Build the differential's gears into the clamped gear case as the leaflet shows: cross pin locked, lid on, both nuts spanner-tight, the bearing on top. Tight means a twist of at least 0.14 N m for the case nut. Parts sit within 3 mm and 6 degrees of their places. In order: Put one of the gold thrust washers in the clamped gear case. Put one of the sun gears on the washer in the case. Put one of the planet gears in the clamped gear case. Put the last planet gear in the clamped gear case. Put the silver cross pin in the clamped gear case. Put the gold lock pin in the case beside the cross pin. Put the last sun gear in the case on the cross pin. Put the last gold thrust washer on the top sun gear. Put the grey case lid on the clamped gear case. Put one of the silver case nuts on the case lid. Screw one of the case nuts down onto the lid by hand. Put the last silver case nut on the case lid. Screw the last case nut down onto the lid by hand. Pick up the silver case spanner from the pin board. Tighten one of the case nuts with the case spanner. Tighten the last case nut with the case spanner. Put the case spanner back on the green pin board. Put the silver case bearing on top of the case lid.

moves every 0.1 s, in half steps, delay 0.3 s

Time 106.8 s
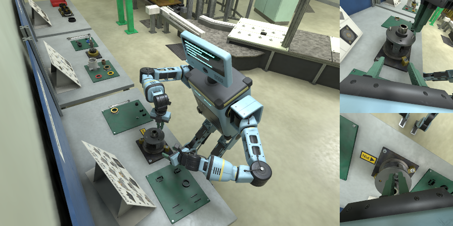C544 R499748475499600501596501473012e473703548 L511754439447551568578499562064e617723387

R500500500
hold
hold
R500504498
R500510498
R500514498
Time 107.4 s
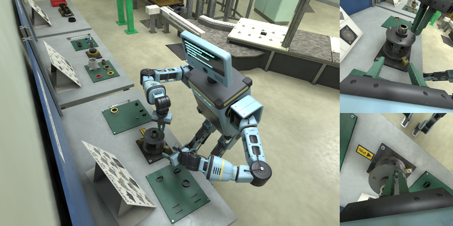C544 R500749473499600500598501480012e475704545 L511754439447551568578499562064e617723387

R500514498
R500514500
R500514500
hold
hold
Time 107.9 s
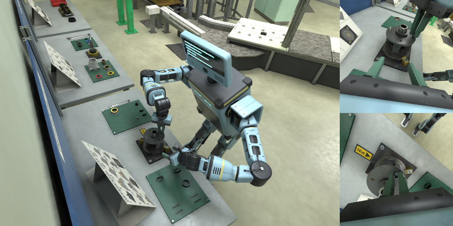C544 R500752472499600501598501480012e475705544 L511754439447551568578499562064e617723387

R500504500500544500500
R498504500500588498500
R498504502500606498500
R498502502500606500500e500490502
R500502502500608500500
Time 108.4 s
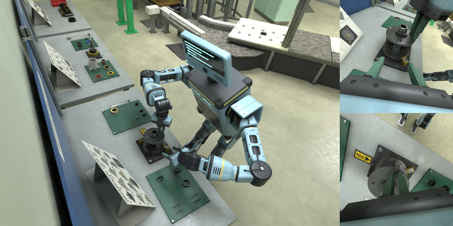C544 R500753472499600501591501459012e474706544 L511754439447551568578499562064e617723387

R500502502500608500500
R500502502500606498500
R500502502498606498500
R500502502500606500500
R502502502500606500500e500490504
